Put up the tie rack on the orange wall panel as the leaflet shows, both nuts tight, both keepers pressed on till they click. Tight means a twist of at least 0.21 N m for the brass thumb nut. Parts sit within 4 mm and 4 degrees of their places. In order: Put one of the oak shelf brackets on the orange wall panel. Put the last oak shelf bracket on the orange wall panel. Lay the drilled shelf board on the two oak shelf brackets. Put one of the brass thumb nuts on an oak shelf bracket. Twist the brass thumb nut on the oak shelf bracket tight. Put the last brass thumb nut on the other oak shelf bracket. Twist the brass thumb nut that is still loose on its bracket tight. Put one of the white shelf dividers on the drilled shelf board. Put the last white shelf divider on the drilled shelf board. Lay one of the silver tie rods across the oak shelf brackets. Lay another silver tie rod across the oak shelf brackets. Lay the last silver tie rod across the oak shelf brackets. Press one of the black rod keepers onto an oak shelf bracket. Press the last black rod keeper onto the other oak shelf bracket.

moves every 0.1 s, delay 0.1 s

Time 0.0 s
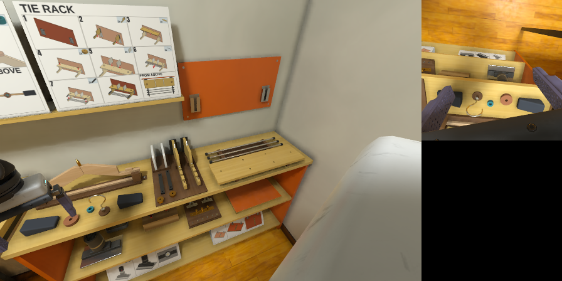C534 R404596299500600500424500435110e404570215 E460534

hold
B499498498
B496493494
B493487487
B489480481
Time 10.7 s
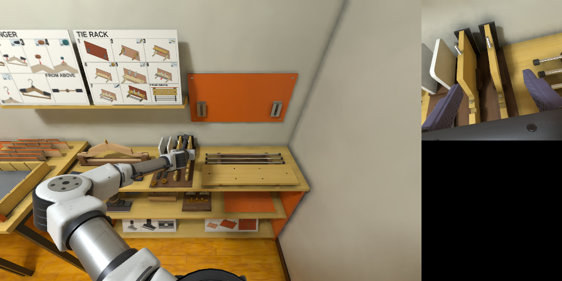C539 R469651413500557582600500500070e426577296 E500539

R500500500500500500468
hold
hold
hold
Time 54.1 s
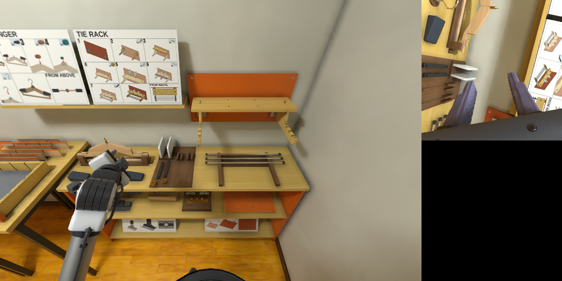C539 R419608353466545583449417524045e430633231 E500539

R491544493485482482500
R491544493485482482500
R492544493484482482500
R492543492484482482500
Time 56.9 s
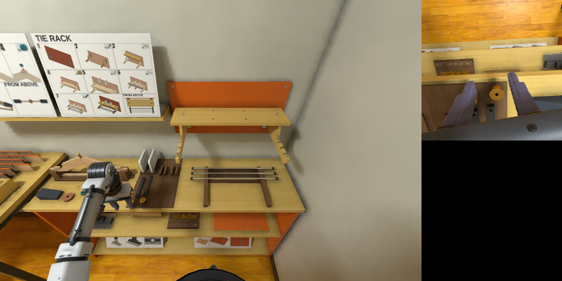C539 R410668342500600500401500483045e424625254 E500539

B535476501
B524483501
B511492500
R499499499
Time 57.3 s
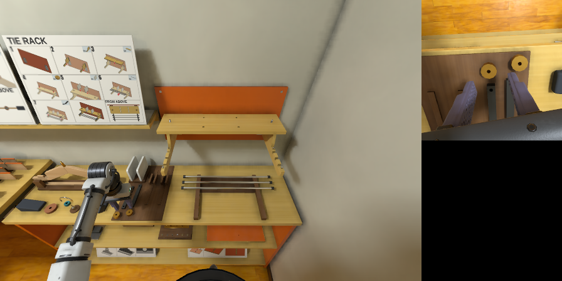C539 R409668341500600499401500483045e424625254 E500539

hold
hold
hold
hold
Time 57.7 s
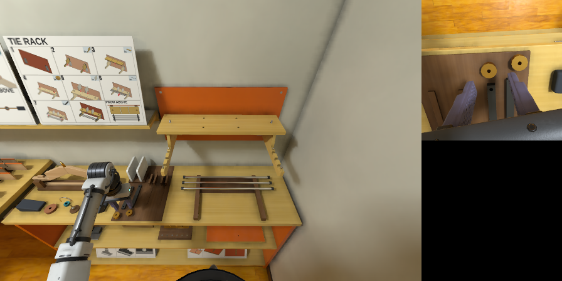C539 R409668342500600500401500483045e424625254 E500539

hold
R501509500500496500500
R502518501500492500500
R503526501500491500500
R502526501500493500500
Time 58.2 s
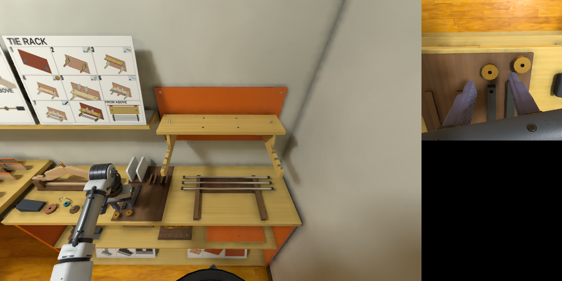C539 R410672342500600500403500476045e426629254 E500539

R502525501
R500521501
R500513500
R500505500
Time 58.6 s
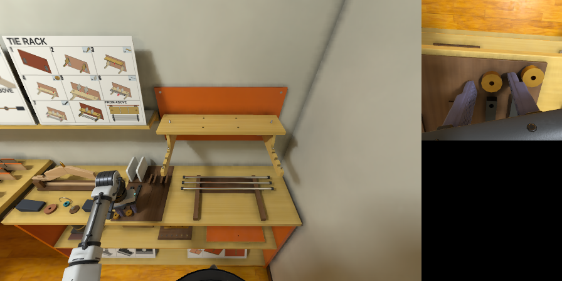C539 R411682342500600499404500472045e429632255 E500539

hold
R500500500
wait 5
R500500499500500500460
R500500499500500500460
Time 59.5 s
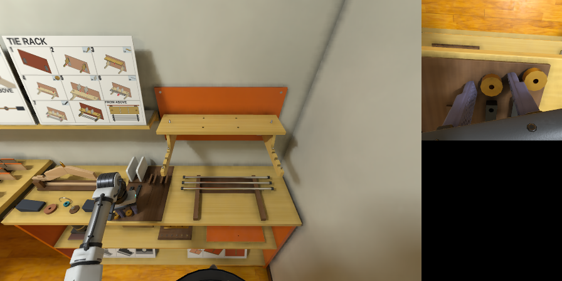C539 R411682342500600500404500472045e429632254 E500539

R500500500500500500460
hold
hold
hold
hold
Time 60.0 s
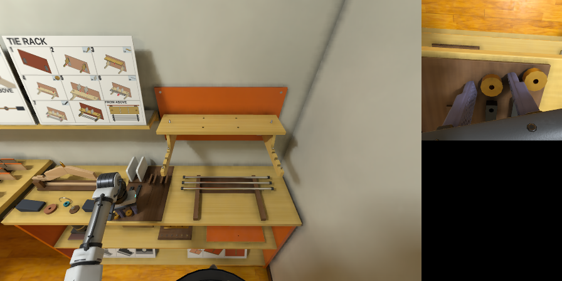C539 R411682342500600500404500472037e429632254 E500539

R499500500500500500470
hold
hold
hold
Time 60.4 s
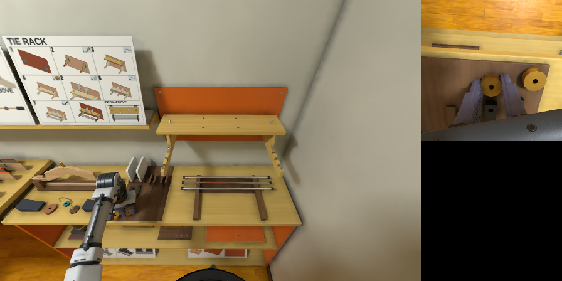C539 R410682342500600500404500472026e429632254 E500539

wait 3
R501487500e496494498
R502474500e493490499
R503463501500498500500e489484500
R507460503500497500500e484475501
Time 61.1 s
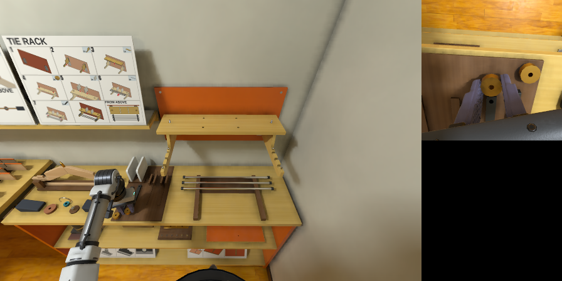C539 R411674342500600500404500471025e426629254 E500539

R512453505500496500500e478461502
R516449506500495500500e475450503
R518447507500494499500e477445506
R519447508500493499500e480440507
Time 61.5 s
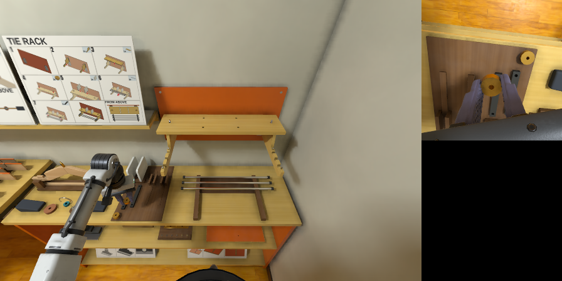C539 R417651345500600500407500463025e417611255 E500539

R519446508500493499500e484439508
R519446508500493499500e489442510
R520447508500493499500e494448511
R522448509500492500500
